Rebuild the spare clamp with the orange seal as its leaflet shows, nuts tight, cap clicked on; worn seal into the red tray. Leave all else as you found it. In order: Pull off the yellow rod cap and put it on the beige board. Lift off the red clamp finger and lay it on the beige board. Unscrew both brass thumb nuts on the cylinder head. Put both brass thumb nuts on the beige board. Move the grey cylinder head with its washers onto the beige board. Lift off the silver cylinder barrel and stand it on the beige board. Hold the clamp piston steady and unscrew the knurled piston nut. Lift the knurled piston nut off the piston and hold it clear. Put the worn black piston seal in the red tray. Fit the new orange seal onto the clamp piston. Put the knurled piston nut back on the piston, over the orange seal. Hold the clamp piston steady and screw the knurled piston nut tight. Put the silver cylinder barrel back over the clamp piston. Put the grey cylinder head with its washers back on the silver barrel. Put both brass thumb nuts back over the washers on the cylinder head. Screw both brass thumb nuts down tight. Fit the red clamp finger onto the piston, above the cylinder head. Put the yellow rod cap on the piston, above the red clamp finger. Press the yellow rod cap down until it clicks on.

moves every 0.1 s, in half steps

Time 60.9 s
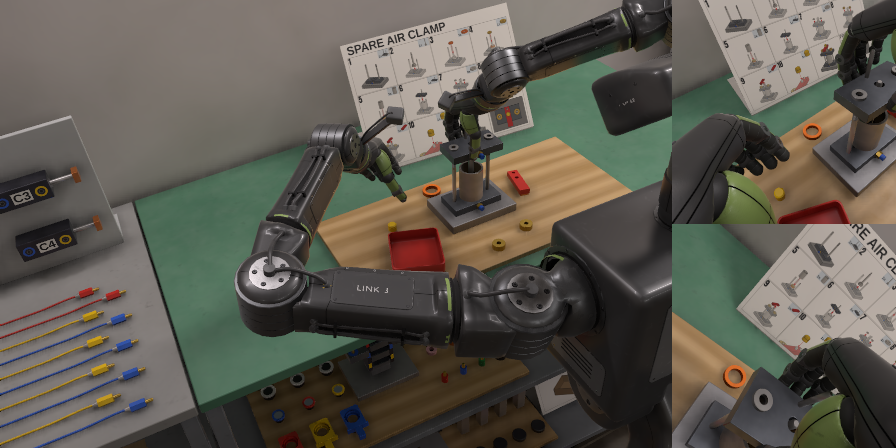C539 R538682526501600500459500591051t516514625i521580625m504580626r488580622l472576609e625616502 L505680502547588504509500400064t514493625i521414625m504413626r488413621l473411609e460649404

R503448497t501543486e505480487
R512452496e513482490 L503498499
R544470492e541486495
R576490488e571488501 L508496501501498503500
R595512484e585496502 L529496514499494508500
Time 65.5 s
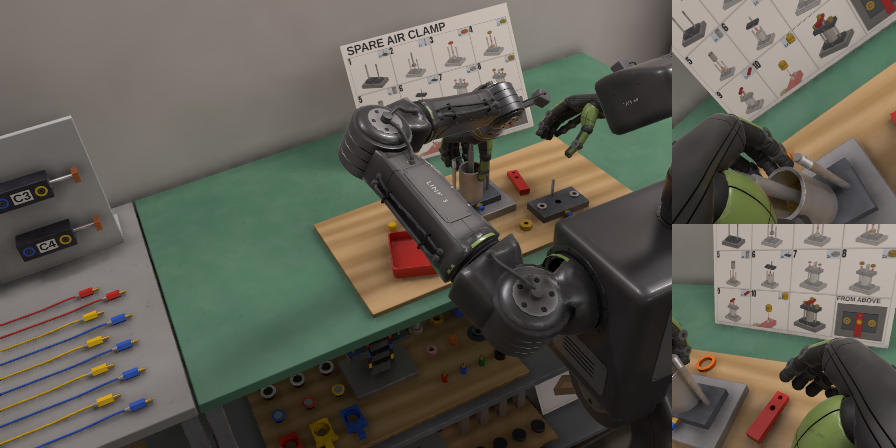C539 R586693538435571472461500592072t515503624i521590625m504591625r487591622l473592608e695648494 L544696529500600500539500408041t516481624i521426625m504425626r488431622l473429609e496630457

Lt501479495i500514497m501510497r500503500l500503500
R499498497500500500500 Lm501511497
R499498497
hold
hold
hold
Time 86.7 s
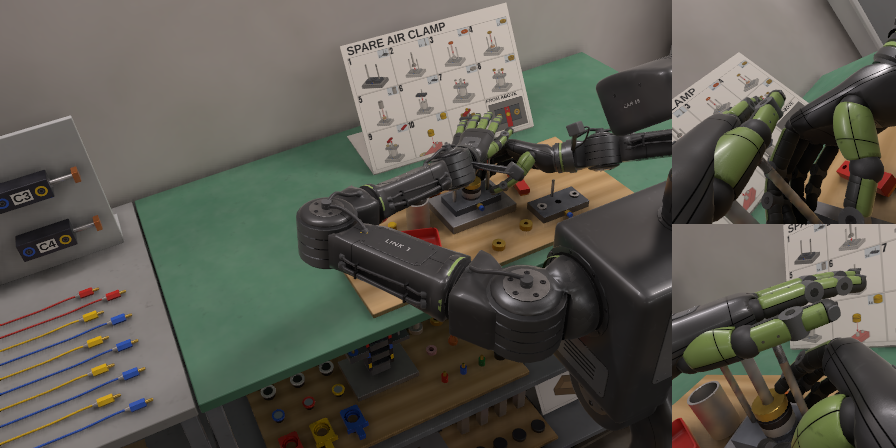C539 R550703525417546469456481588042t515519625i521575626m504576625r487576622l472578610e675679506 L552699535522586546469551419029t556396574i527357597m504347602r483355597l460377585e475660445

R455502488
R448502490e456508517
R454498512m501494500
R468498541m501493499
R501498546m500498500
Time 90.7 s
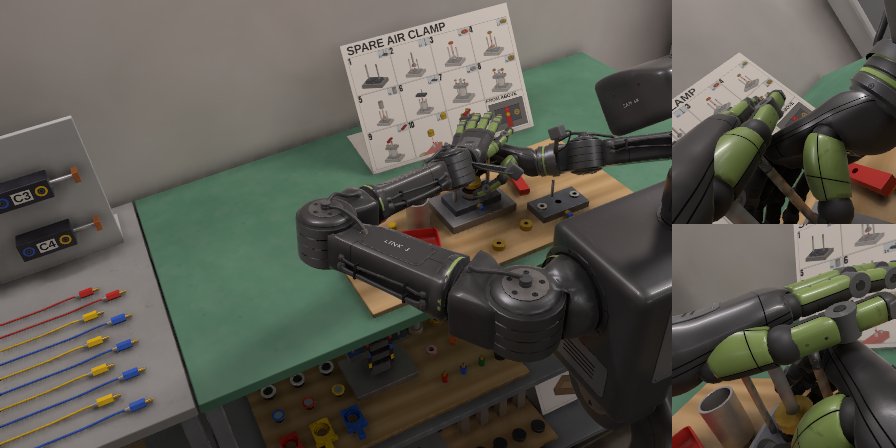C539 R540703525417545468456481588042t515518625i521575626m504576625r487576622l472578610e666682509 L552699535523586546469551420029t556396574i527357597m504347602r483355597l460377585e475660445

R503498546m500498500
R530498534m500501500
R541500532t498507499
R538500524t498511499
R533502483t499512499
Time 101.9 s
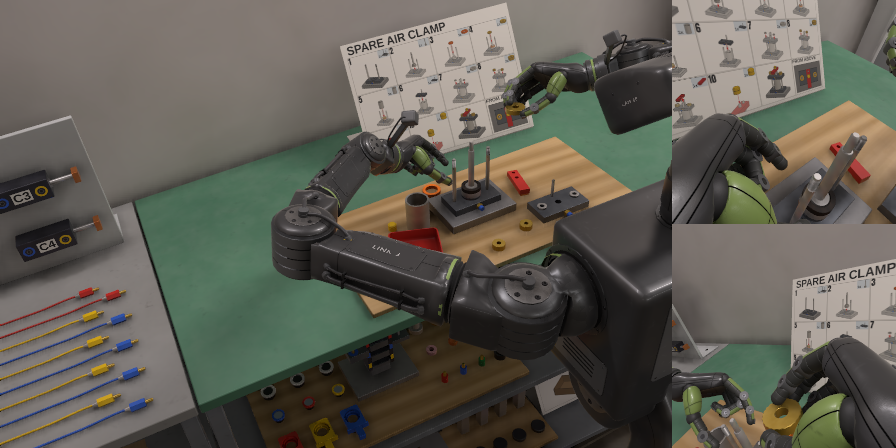C539 R567670537423550459445481581026t515526624i521562624m505572626r488563621l473566610e678628499 L530693527573568498496500400032t515485624i515421625m506457574r490460566l479461560e468653433

R519500506e509502495
hold
hold
hold
hold
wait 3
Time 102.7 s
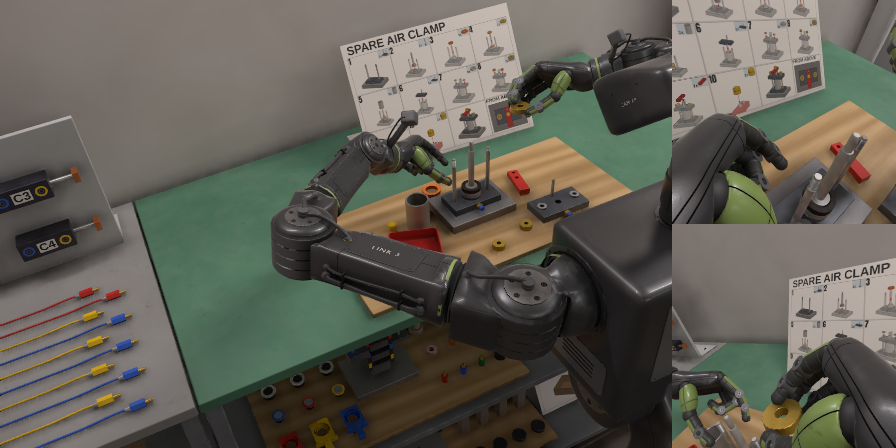C539 R569670538424550459444481581026t515526624i521562624m505572626r488563621l473566610e679628499 L530693527573568498496500400032t515485624i515421625m506457574r490460566l479461560e468653433

L513510499
L525522502
L532526502
L530524501
L530524501
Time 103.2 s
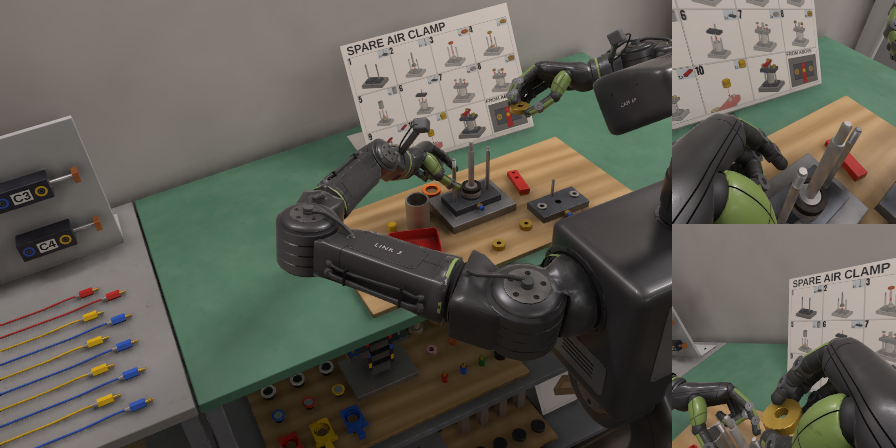C539 R568671538424550459444481581026t515526624i521562624m505572626r488563621l473566610e679628499 L536699528573568498496500400032t515485624i515421625m506457574r490460566l479461560e469655436

R499496497 L532524502
L529526503
L525522502
L515512500
Rm500490497l500499500
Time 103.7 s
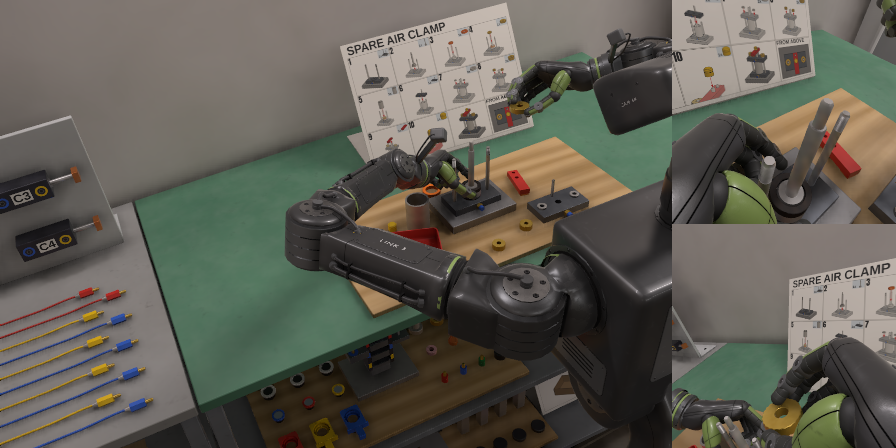C539 R568670538424550459444481581026t515526624i521562624m505572626r488563621l473566610e679628499 L543705529573568498496500400032t515485624i515421625m506457574r490460566l479461560e472656440

hold
Lt500494500i500506500
Lt500488500i500512500
Lt500488500i500512500
Lt500496500i500502500
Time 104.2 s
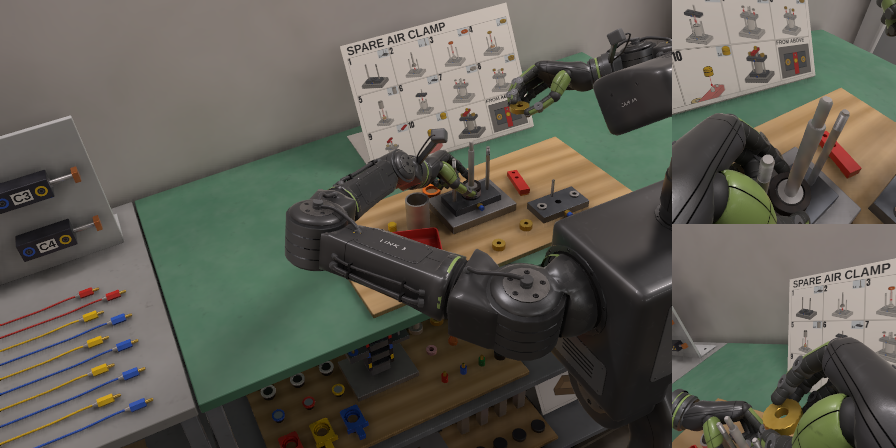C539 R568670538424550459444481581026t515526624i521562624m504572626r488563621l473565610e679628499 L543705529573568498496500400021t515478625i515428626m506457574r490460566l479461560e472656440

Lt500497499i500505499m500500499l500500499
Lt500493498i501509498m500500497r500500497l500500497
Lt501490498i502512497l501500497
Lt501490498m500500497r500500497
Lt501487497i501512497m500500497r500500497l501499498
Lm500500497l501500498
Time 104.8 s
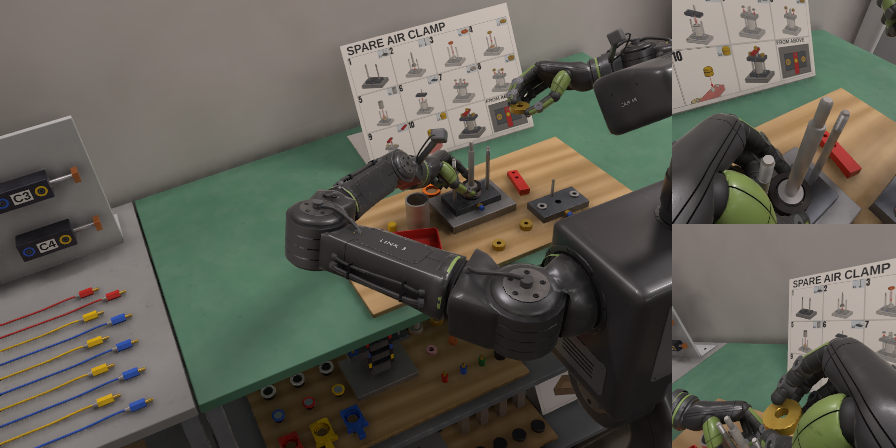C539 R568670538424550459444481581026t515526624i521562624m504572626r488563621l473565610e679628499 L543705529573568498496500400020t515478624i516430625m506457570r490460562l479460556e472656440

Lm500500497r500500497l500500498
Lt501488498m500500497r500500497l500500498
hold
Lm500500497r500499497l500499498
L499492497
L499486497
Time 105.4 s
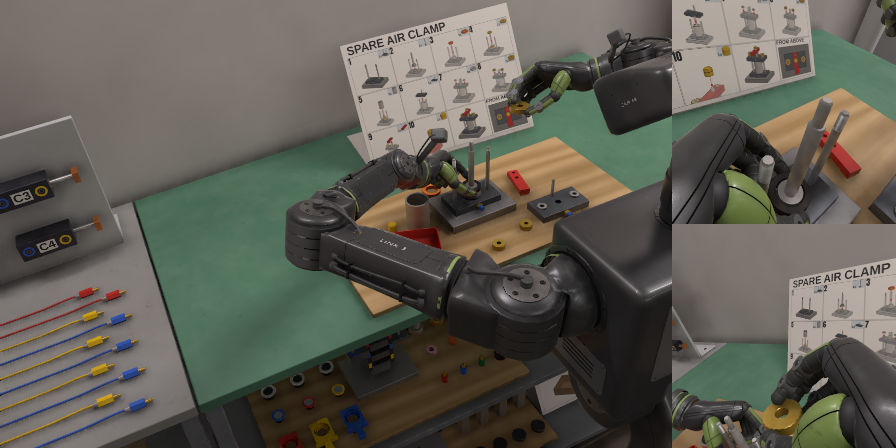C539 R568670538424550459444481581026t515526624i521562624m504572626r488563621l473565610e679628499 L543705529573568498496500400020t515478624i515430625m506457565r490459557l479459552e472656440

L501482498m500499498r499499499l500499499e503486503
L501480498
L501464498
L499444497m500499500r500498499
L499426497
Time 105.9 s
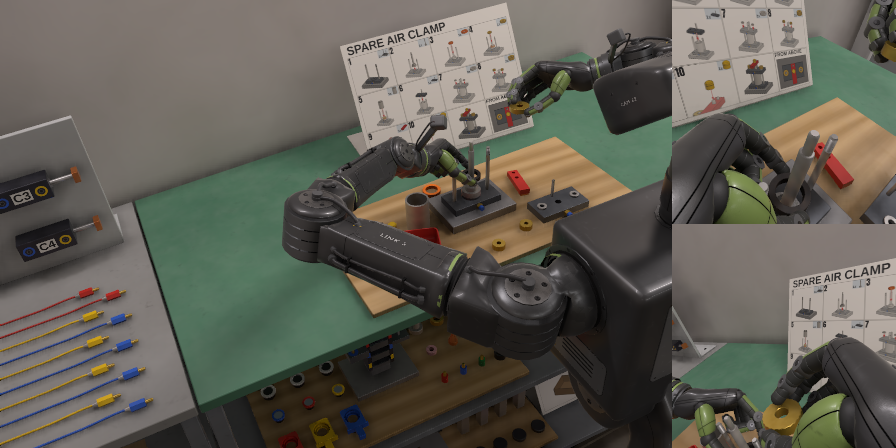C539 R568670538424550459444481581026t515526624i521562624m504572626r488563621l473565610e679628499 L542697529573568498497500400021t515478624i515430625m506455563r490458556l478458551e472651439

L501418498e503456493
L501414498e507452494
L499416497499500502500
L489428485500496506500
L476448469499494513500
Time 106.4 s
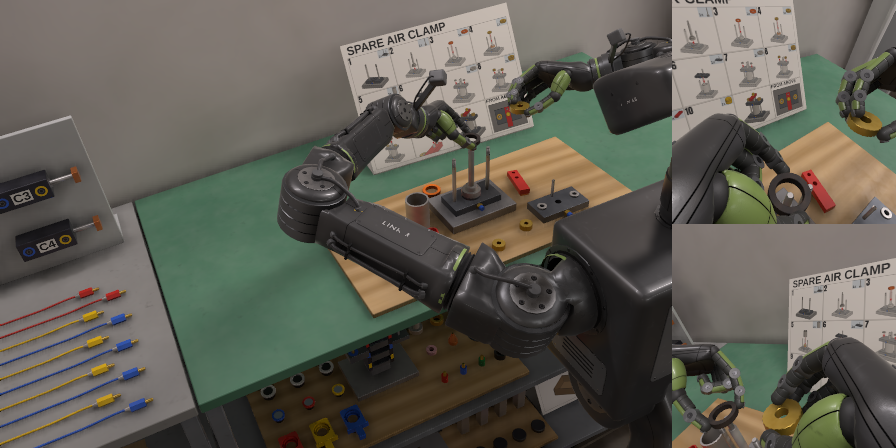C539 R568670538424550459444481581026t515526624i521562624m504572626r488563621l473565610e679628499 L542676528571570498498500400021t515478624i515430625m506455563r490457556l478458551e472638436

L460492449498492521500
L449534439496488526500
L447552433497486529500
L445556433497488529500e488474444
L447556433497488529500e481502447
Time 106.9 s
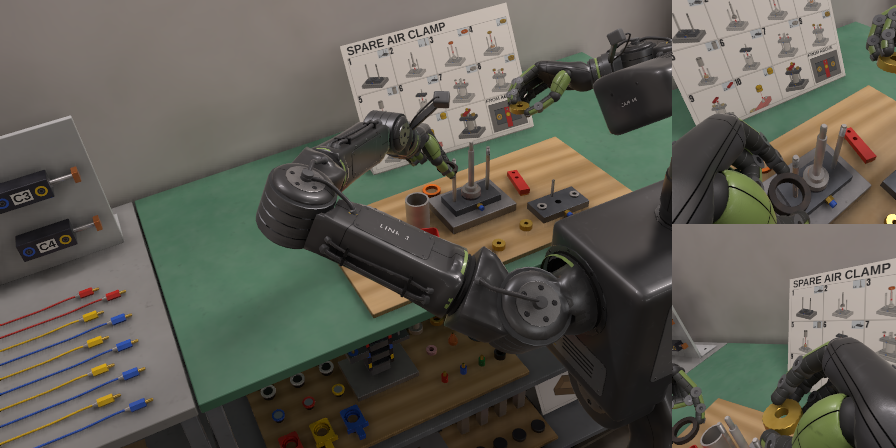C539 R568670538424550459444481581026t515526624i521562624m504572626r488563621l473565610e679628499 L528684513553585503509498400021t515478624i515430625m506455563r490457556l478458551e469628420

L449556434496488531500e473528450
L449554434496488531500e470546451
L452552437497488529500e473552455
L460544449497490523500e481540462
L471530465500492517500
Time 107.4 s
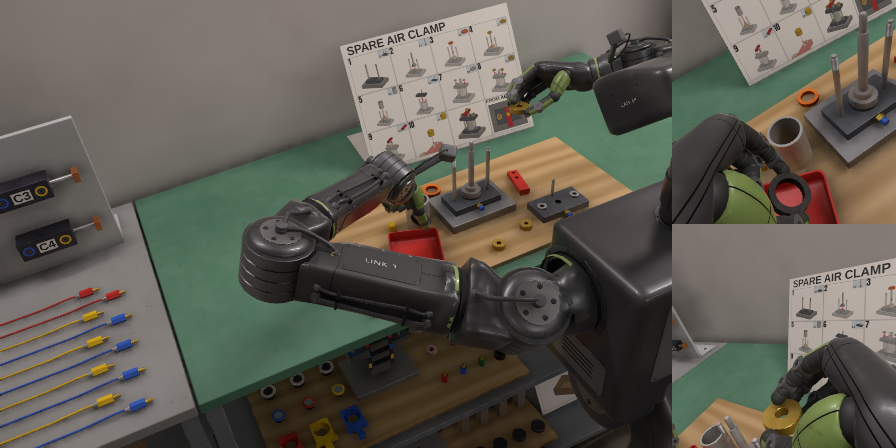C539 R568670538424550459444481581026t515526624i521562624m504572626r488563621l473565610e679628499 L514699497530595506521500402021t515478624i515430625m506455563r490457556l478458551e462638407

L485516479498496510500
L497504492
hold
hold
L499498482e495514485
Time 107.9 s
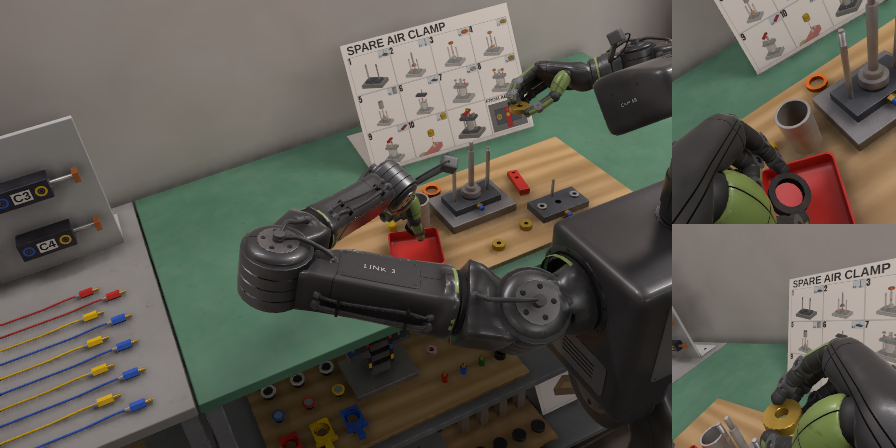C539 R568670538424550459444481581026t515526624i521562624m504572626r488563621l473565610e679628499 L512701494525597506523500403021t515478624i515430625m506455563r490457556l478458551e462639405

L495498470e490526470
L496498477e494520478
hold
L501498498
hold
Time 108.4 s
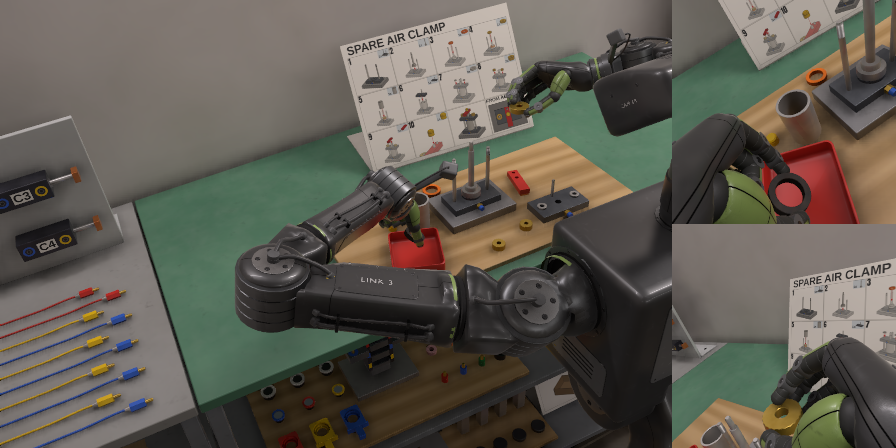C539 R568670538424550459444481581026t515526624i521562624m504572626r488563621l473565610e679628499 L511701490525597506522500403021t515478624i515430625m506455563r490457556l478458551e460643401

L502498501
L500498515
L500498528
L500498522
hold
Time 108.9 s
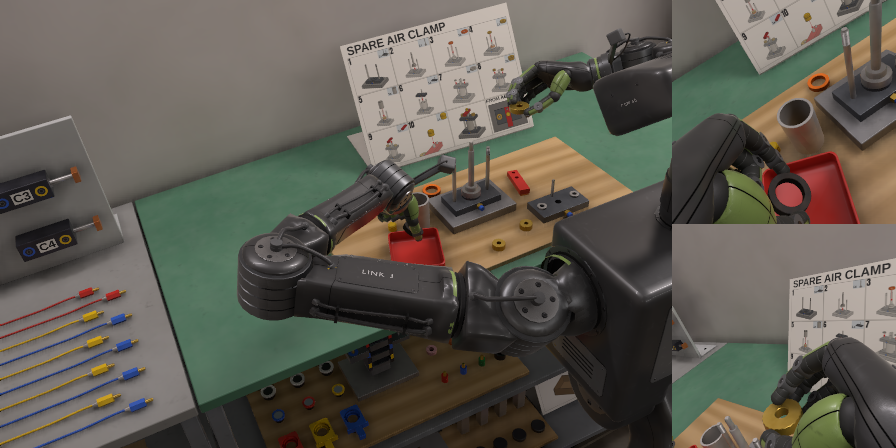C539 R568670538424550459444482581026t515526624i521562624m504572626r488563621l473565610e679628499 L511701495525597506522500403021t515478624i515430625m506455563r490457556l478458551e461642405

hold
hold
Lt500487498
L501498496
L501498487
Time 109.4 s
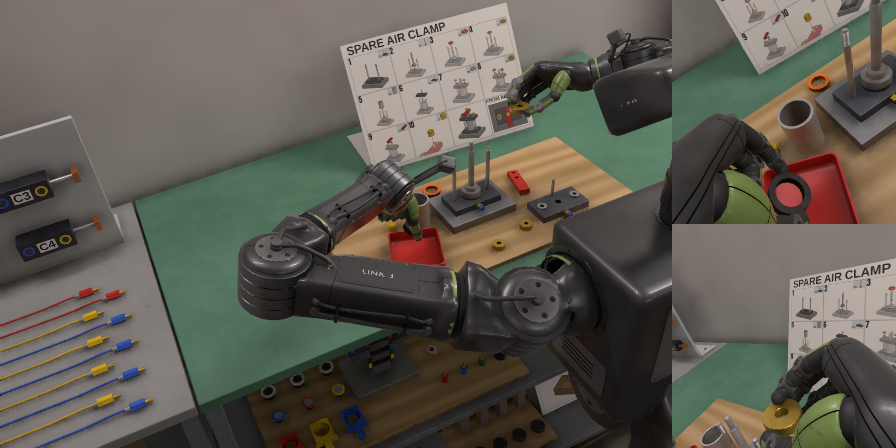C539 R568670538424550459444481581026t515526624i521562624m504572626r488563621l473565610e679628499 L511701495525597506522500403021t515478625i515430625m506455563r490457556l478458551e461642405

L502498475
L503498471
L502498475
L502498486
hold
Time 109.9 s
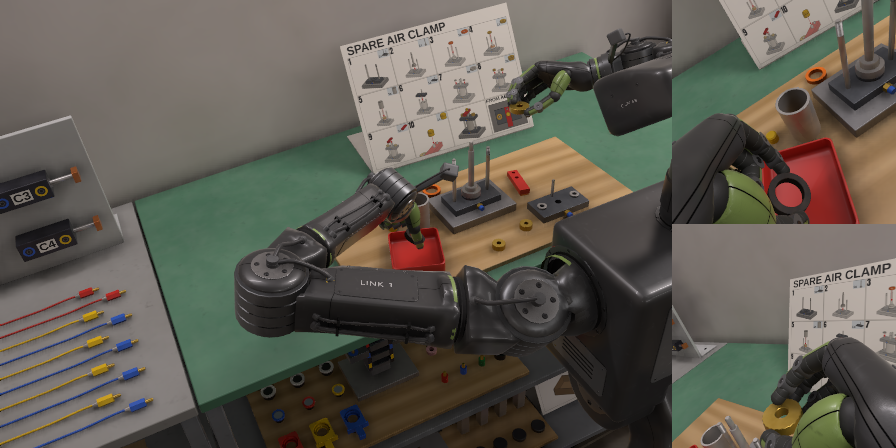C539 R568670538424550459444481581026t515526624i521562624m504572626r488563621l473565610e679628499 L511701489525597506523500403021t514478625i515430625m506455563r490457556l478458551e460644400

hold
hold
L501498509
L501498520
L499498523
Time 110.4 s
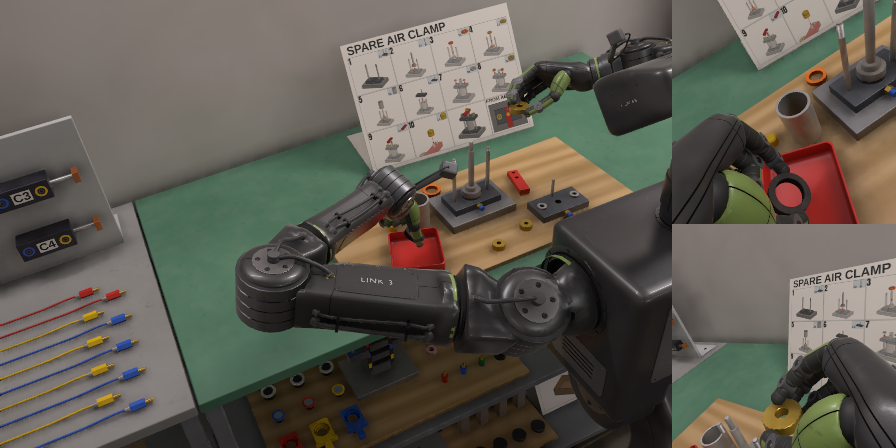C539 R568670538424550459444481581026t515526624i521562624m504572626r488563621l473565610e679628499 L511701491525597506522500403021t514478625i515430625m506455563r490457556l478458551e460643402

L500498522
L500498511
hold
L501496498502498501500
hold
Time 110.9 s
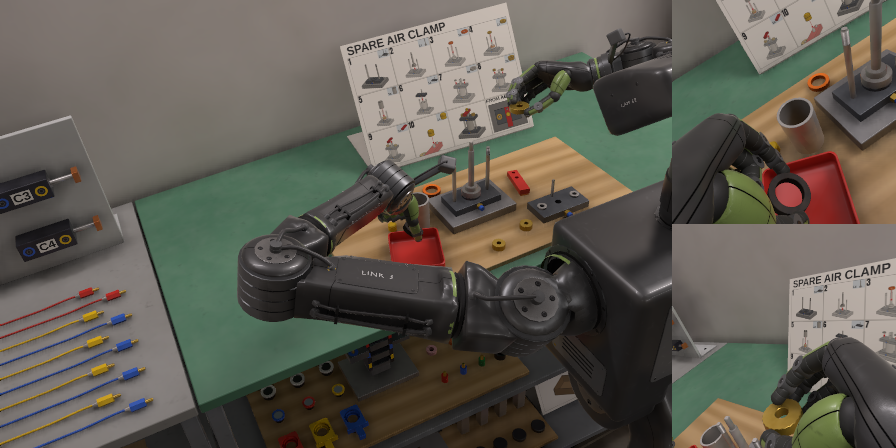C539 R568670538424550459444481581026t515526624i521562624m504572626r488563621l473565610e679628499 L511701495525597506523500403021t514478625i515430625m506455563r490457556l478458551e461643405

hold
L501520498e501498507
L501540498499502502500e498510510
L501546496e499514513
L501542498500500500500
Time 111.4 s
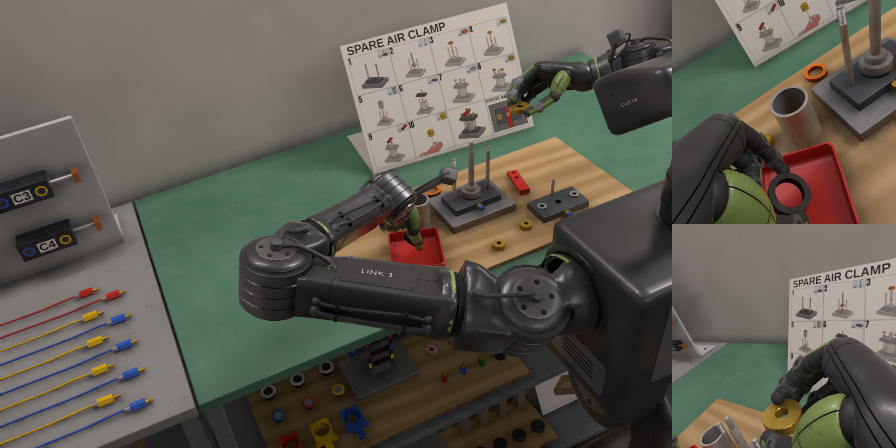C539 R568670538424550459444482581026t515526624i521562624m504572626r488563621l473565610e679628499 L511708495524597506522500403021t514478625i515430625m506455563r490457556l478458551e461644407

L501538498
L501532498t501490498i501509499
L501518498t500497500i500503500
L501506498t500501500i500499500
Lt500504500i500497500
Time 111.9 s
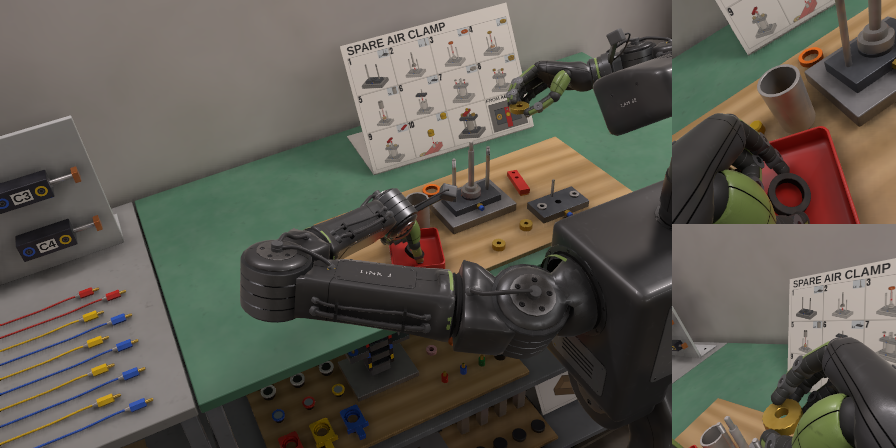C539 R568670538424550459444481581026t515526624i521562624m504572626r488563621l473565610e679628499 L511715495525597506523500403022t514479625i514429626m506455563r490457556l478458551e460647408

Lt500505500i500495500
Lt500507500i500493500m500501505r500502504l501502502
Lt501504500i501496500m500502507l501503503
Lm500502508r500502507l500502505
Lm500500506r500500504
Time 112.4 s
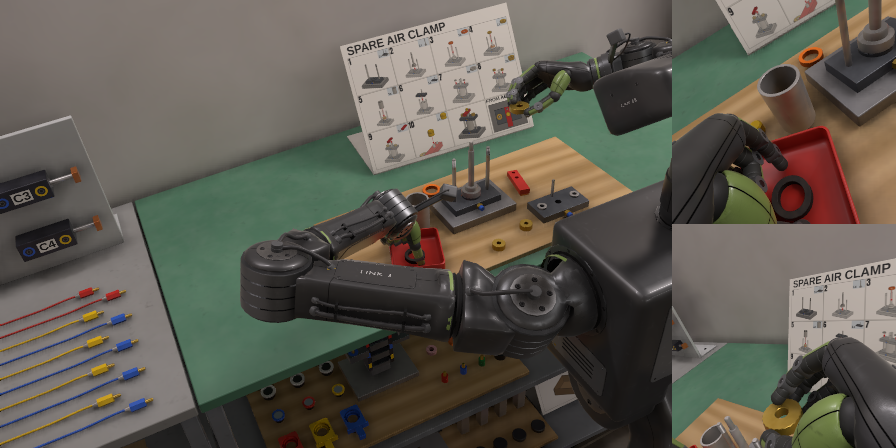C539 R568670538424550459444481581026t515526624i521562624m504572626r488563621l473565610e679628499 L511715495525597506523500403031t515485625i515422626m506457570r490459560l479461554e460647408

L501482498t500499500r500500504l500500502
L501456498m500500502l501500502
L502430505r500500502
L504412517m500500501r500500502l501500502
L509418542499510493500l500500502e514458525
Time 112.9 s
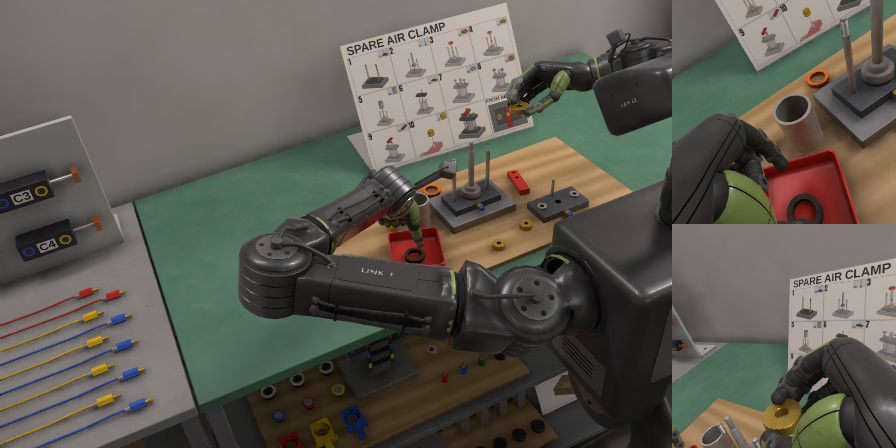C539 R568670538424550459444481581026t515526624i521562624m504572626r488563621l473565610e679628499 L511702496525597506523500403030t515485625i515422626m506457574r490459565l479461558e461642407

L514446572497524480500r500501501
L516470595500530472500
L514488603500530472500
L516498604500530474500
L517502602500530474500
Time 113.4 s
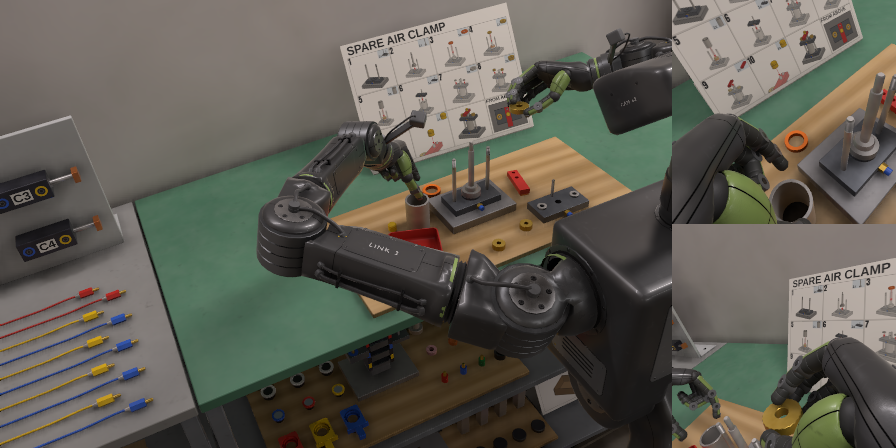C539 R568670538424550459444482581026t515526624i521562624m504572626r488563621l473565610e679628499 L516693521545589495496496400030t515485625i515422626m506456574r490460566l479461560e466644427

L518504594502528475500
L517508580501524477500
L516512573499522480500
L518536561502518486500
L519564549502510490500
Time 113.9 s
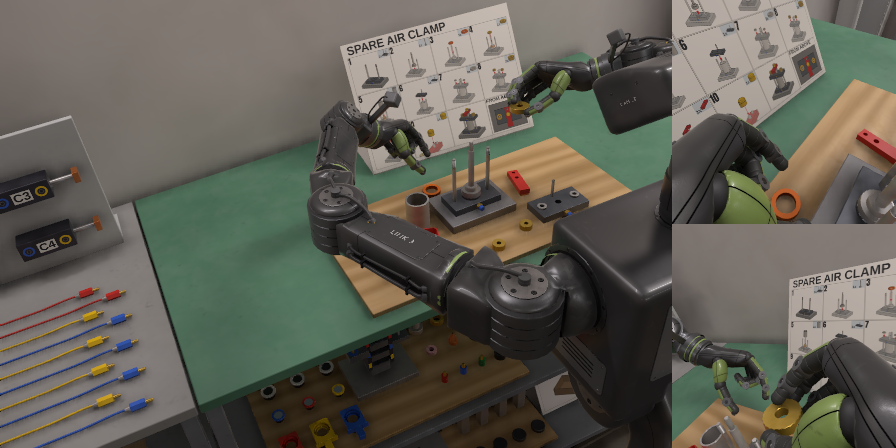C539 R568670538424550459444481581026t515526624i521562624m504572626r488563621l473565610e679628499 L521697543560578482473499404030t515485625i515422626m506456574r490460566l479461560e482660453

L516570530502504494500e551546544
L511558511e528532522
L504534500e510516508
hold
hold
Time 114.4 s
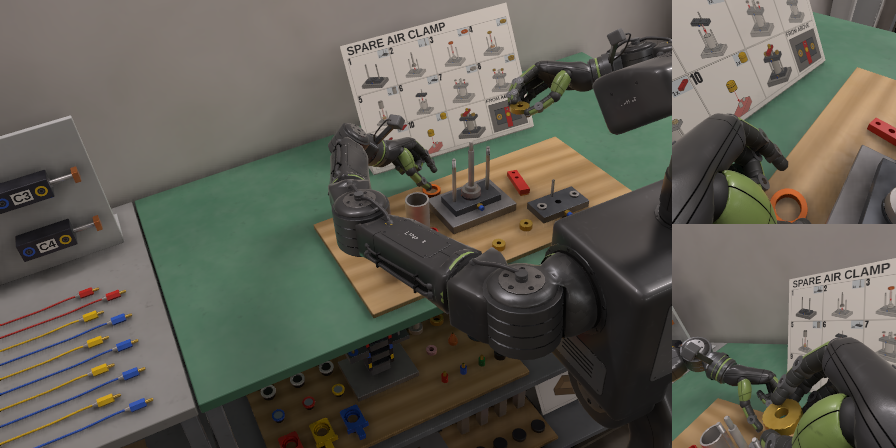C539 R568670538424550459444481581026t515526624i521562624m504572626r488563621l473565610e679628499 L524710547561577482471500404030t515485625i515422626m506456574r490460566l479461560e489668458

hold
L499498497
hold
hold
L497498497
hold
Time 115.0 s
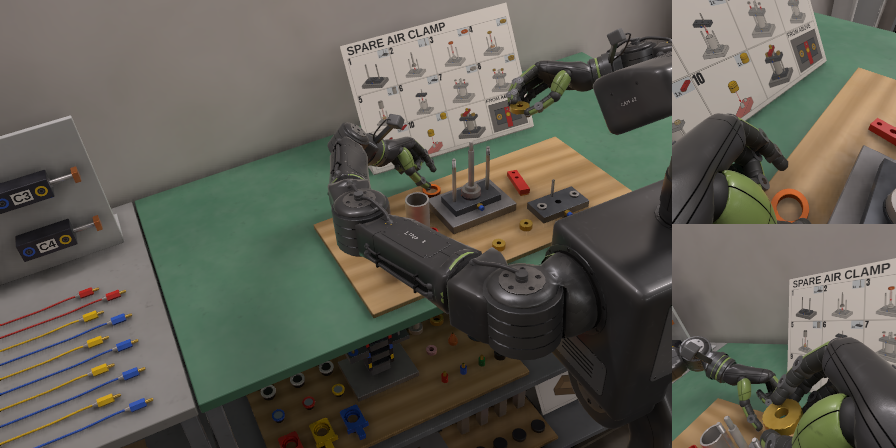C539 R568670538424550459444481581026t515526624i521562624m504572626r488563621l473565610e679628499 L523710547561577482471500404030t515485625i515422626m506456574r490460566l479461560e489667458

hold
L502510494498500499500
L503524493
L502528494
L501524496
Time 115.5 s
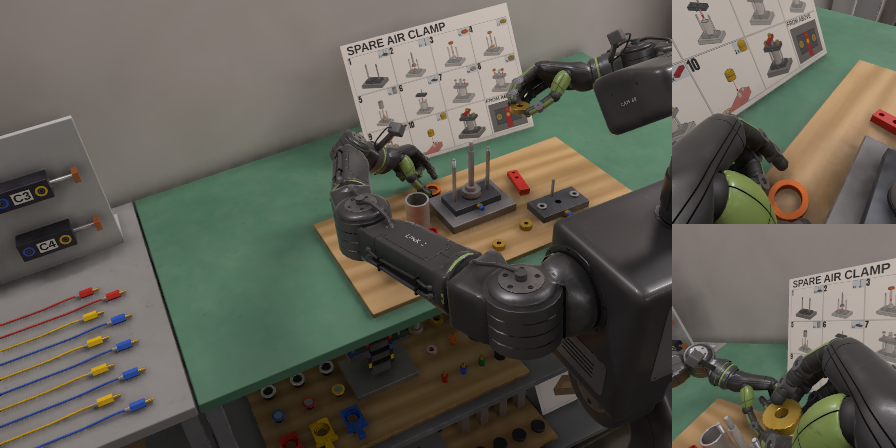C539 R568670538424550459444481581026t515526624i521562624m504572626r488563621l473565610e679628499 L524715547562576481471500404030t515485625i515422626m506456574r490460566l479461560e489670458

L499522497
L499520497
L500512496
Li499499500
hold
hold
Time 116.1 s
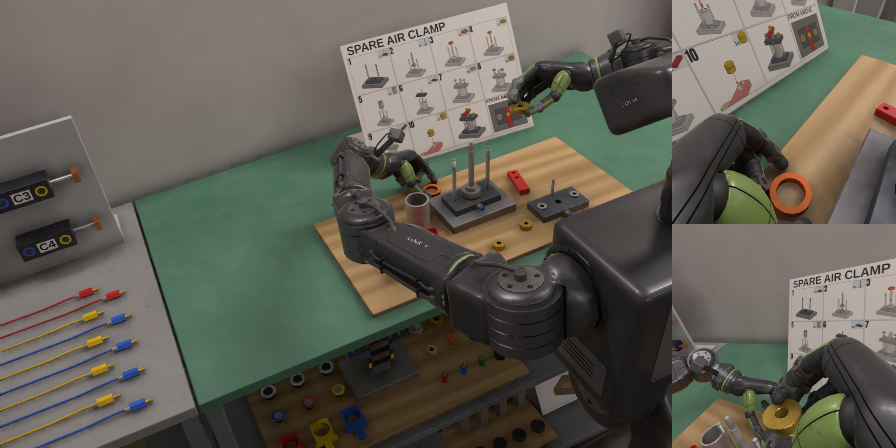C539 R568670538424550459444481581026t515526624i521562624m504572626r488563621l473565610e679628499 L524718547562576481471500404030t516484625i516422626m506456574r490460566l479461560e490672459

Lt499488500i499512500
hold
L501508496t499487499i499513499
Lt500497499i501508498
L499510491497502501500m500500498r500500498l500500499
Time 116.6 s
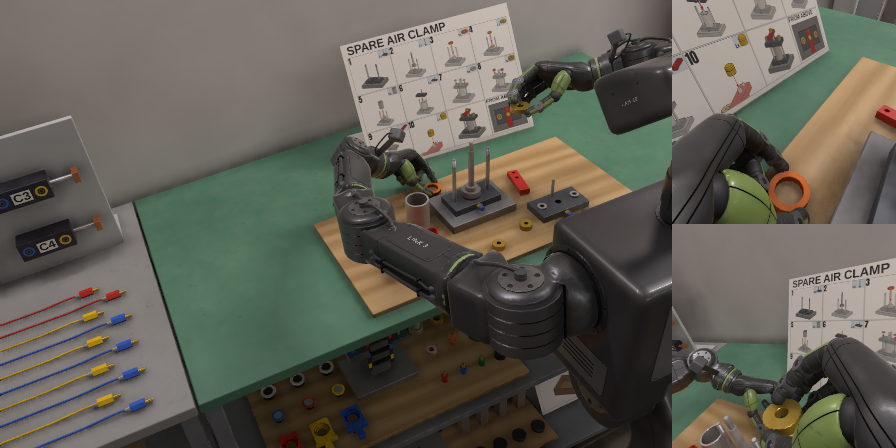C539 R569670538424550459444481581026t515526624i521562624m504572626r488563621l473565610e679628499 L524718547562576482471501404020t516476625i515425626m506456574r490460566l479461560e490672459

Ll500499498
Li500507499m500500498r500499498
Lm500500498
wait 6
L501502492
L501498492
L499494493
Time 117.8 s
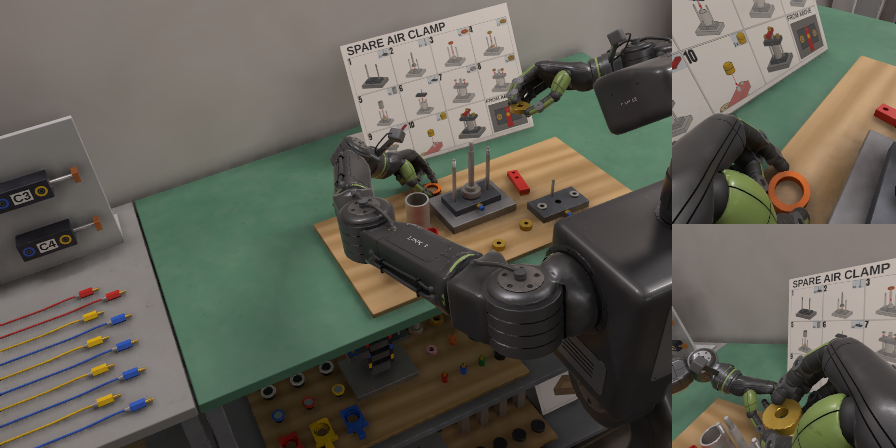C539 R568670538424550459444481581026t515526624i521562624m504572626r488563621l473565610e679628499 L524718547562576481471500404020t516476624i515426626m506456571r490459564l478460558e490672459

L498488495
L499478497
L501470496
L501466496
L499464497
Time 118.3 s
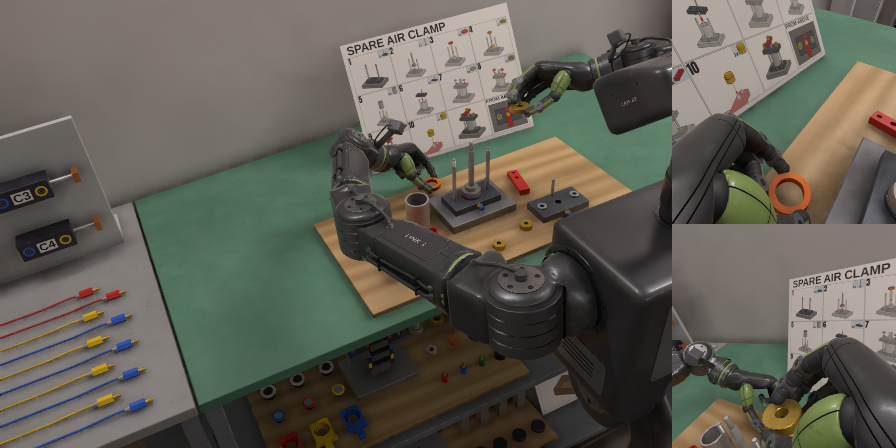C539 R568670538424550459444481581026t515526624i521562624m504572626r488563621l473565610e679628499 L524712547561576481471499404021t516478625i515428625m506456571r490459564l478460558e489669458

L499474497
hold
hold
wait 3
L501498496
hold
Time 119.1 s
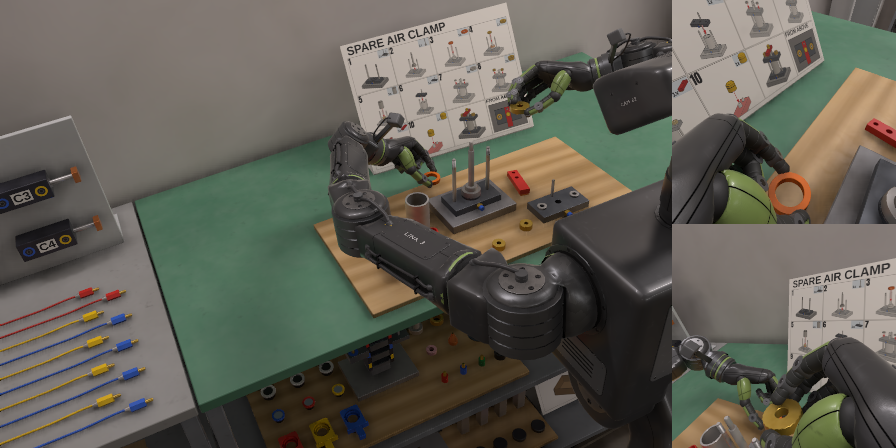C539 R568670538424550459444481581026t515526624i521562624m504572626r488563621l473565610e679628499 L524709547561576481470499404021t516478625i515428625m506456571r490459564l478460558e489668458

hold
hold
L501474496
L502446494e493468495
L506420490e487452490
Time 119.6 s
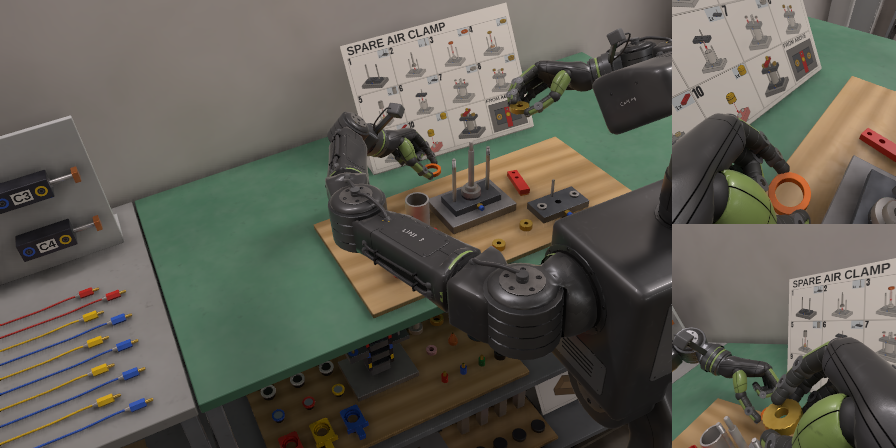C539 R568670538424550459444481581026t515526624i521562624m504572626r488563621l473565610e679628499 L525702546561577481471499404021t515478625i515428625m506456571r490459564l478460558e488665458

L513410484500498500500e483450489
L523406475500490496500e468452472
L531414465499482491500e457454457
L540422454500478489500
L548430446500478489500
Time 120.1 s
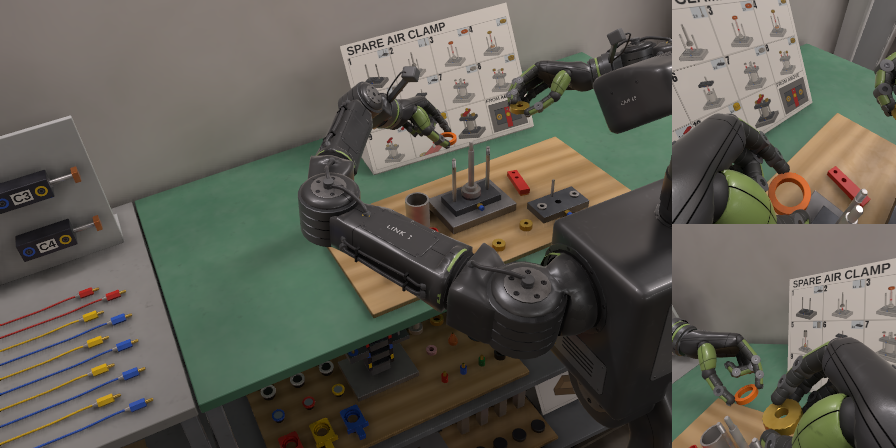C539 R568670538424550459444481581026t515526624i521562624m504572626r488563621l473565610e679628499 L533679538568573489484501401021t515478625i515428625m506456571r490459564l478460558e478651447

L553440444498476488500
L552458446498478488500e478450452
L535504462499486493500
L513548484
L502570494
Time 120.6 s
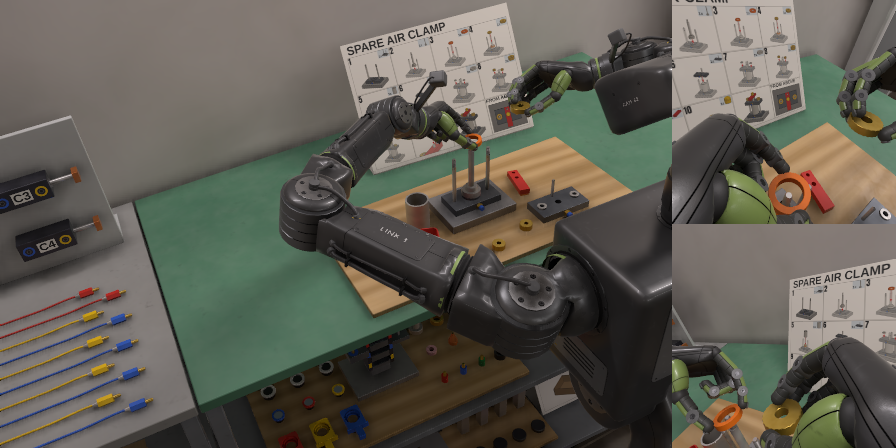C539 R569670538424550459444481581026t515526624i521562624m504572626r488563621l473565610e679628499 L543679529573569498497500400021t515478625i515428625m506456571r490459564l478460558e472643437

L499572497
L501568496
L501564496e500530506
L500556496
L499546497
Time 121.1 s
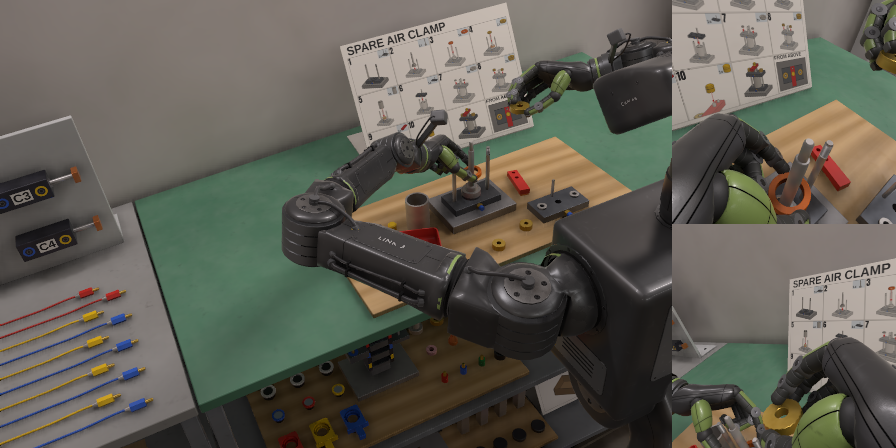C539 R568670538424550459444481581026t515526624i521562624m504572626r488563621l473565610e679628499 L543697529573568498497500400021t515478625i515428625m506456571r490459564l478460558e471653439

L499526497
hold
hold
L501496498
hold
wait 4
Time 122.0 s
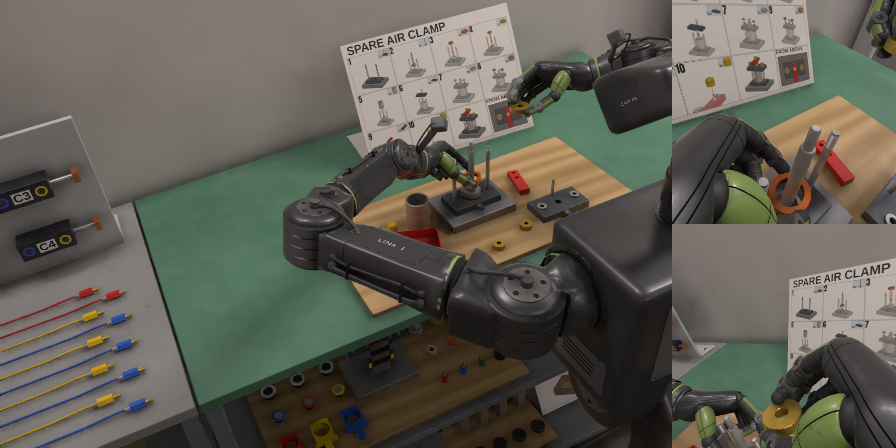C539 R568670538424550459444481581026t515526624i521562624m504572626r488563621l473565610e679628499 L542700529573568498497500400021t515478625i515428625m506456571r490459564l478460558e471655439

L499506497
L497512497
L497514497
L499510497
L501508498
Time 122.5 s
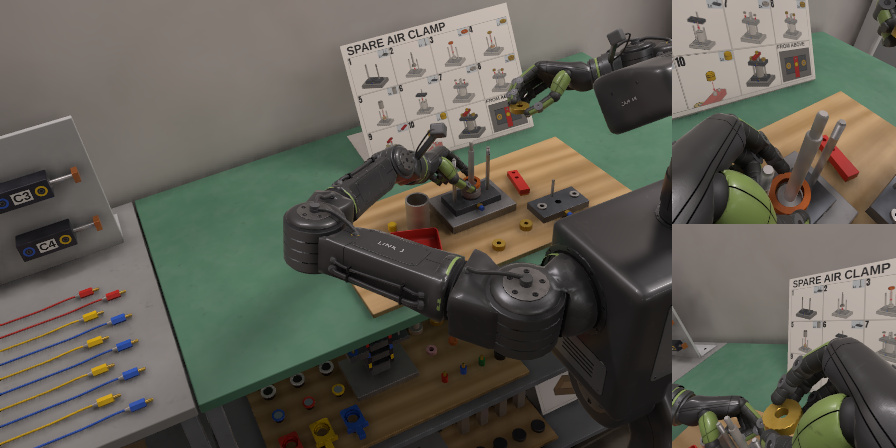C539 R568670538424550459444481581026t515526624i521562624m504572626r488563621l473565610e679628499 L542703529573568498497500400021t515478625i515428625m506456571r490459564l478460558e471657439

L501506498i500503500r500500499
L499504497t500499500i500501500
Lt500501500i500499500r500500501
Lt500503500i500497500r500500501
L501498498t500505500i500495500
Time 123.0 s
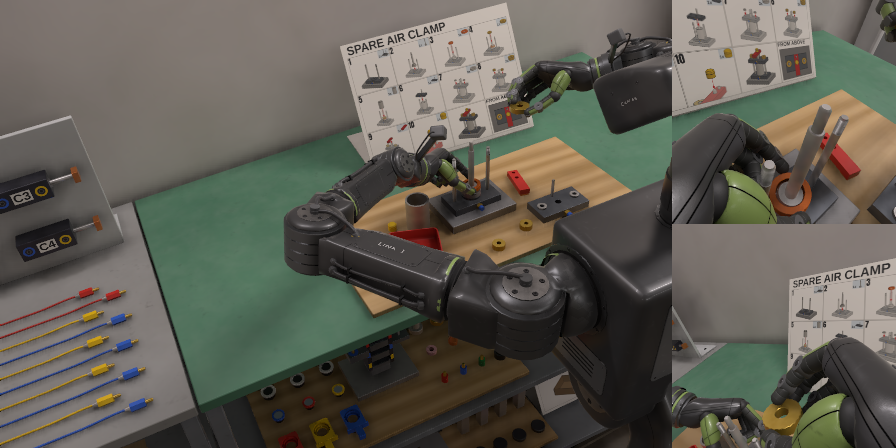C539 R568670538424550459444481581026t515526624i521562624m504572626r488563621l473565610e679628499 L542704529573568498497500400024t515480625i515425626m506456571r490459564l478460558e471658439

Lt500507500i500494500m500500502r500500501l500500501
Li500496500m500500503
Lr500500502
R492498493 Lm500500502l501500501
R472496484502504501500
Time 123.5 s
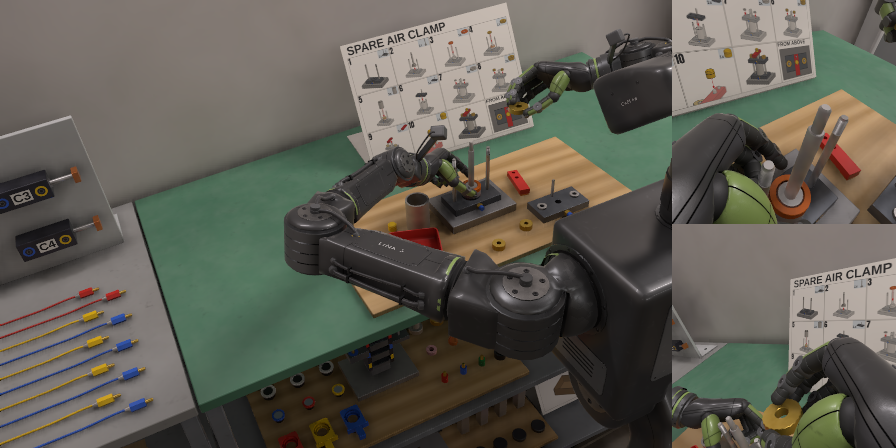C539 R567670537423550460445481581026t515526624i521562624m504572626r488563621l473565610e679628499 L542704529573568498497500400032t515486625i515421626m506457574r490459566l479460559e471658439

R448494473504508501500 L495492496l501501501
R427492462504510501500 L481480494
R416498457504510501500 L466466493
R414510457506510500500 L458458492
R432520466506510502500 L457458489
